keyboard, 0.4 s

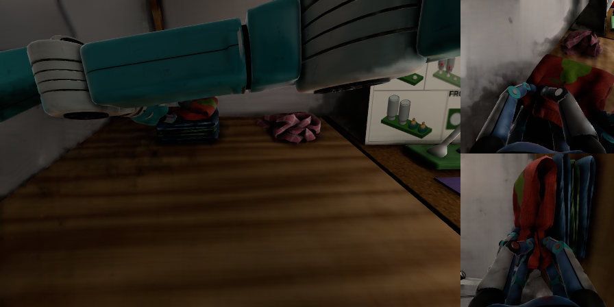R -159 148 379, 8 48 88, -73 62 -27, 8, tips 0 -11 124, 11 0 125, 0 11 125, -11 0 125. L -164 146 469, 75 48 45, 66 -62 -43, 8, tips 0 10 124, 12 0 124, 0 -11 125, -12 0 124. Base. Head -11 37. Camera 997, 0 61 80, 100 0 0

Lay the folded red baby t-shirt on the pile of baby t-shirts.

R> z53 thumb 0 -41 6 index 50 0 11 middle 0 48 10 ring -49 0 11 L> z55 thumb 0 42 7 index 46 0 10 middle 0 -49 10 ring -47 0 10
